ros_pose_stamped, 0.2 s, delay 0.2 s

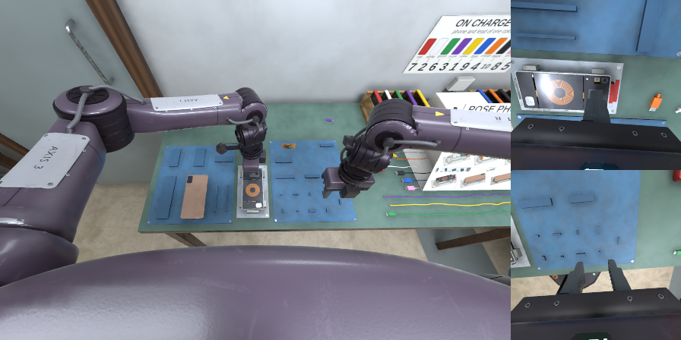R 354 -234 109, 0 0 -100, 1 -100 0, 40. L 470 11 41, 0 0 -100, 100 -2 0, 0. Base. Head 0 60. Camera 123 -2 659, 49 0 -87, 0 -100 0
right_pose: {position: {x: 0.3542, y: -0.2340, z: 0.1086}, orientation: {x: 1.000, y: 0.007, z: -0.001, w: 0.000}}
right_gripper: {position: 0.0400}
left_pose: {position: {x: 0.4702, y: 0.0107, z: 0.0407}, orientation: {x: -0.715, y: -0.699, z: 0.000, w: 0.001}}
left_gripper: {position: 0.0000}
base: {forward: 0.0000, left: 0.0000, turn_left: 0.000}
head: {pan: -0.002, tilt: 1.050}

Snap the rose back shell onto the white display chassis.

right_pose: {position: {x: 0.3537, y: -0.2337, z: 0.1088}, orientation: {x: 1.000, y: 0.007, z: -0.001, w: 0.001}}
left_pose: {position: {x: 0.4469, y: 0.0695, z: 0.0496}, orientation: {x: -0.864, y: -0.504, z: -0.001, w: 0.002}}
left_gripper: {position: 0.0532}
base: {forward: -0.0001, left: 0.0000, turn_left: 0.000}
